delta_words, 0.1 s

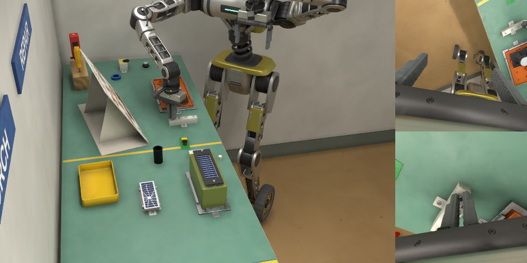R -98 1051 1736, 0 100 0, -84 0 54, 8. L 208 705 1694, 0 100 0, -88 0 47, 110. Base. Camera 1090, 0 54 84, 100 -1 0

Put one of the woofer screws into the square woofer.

R left 1 up 16 away 5 close 8 B500500500
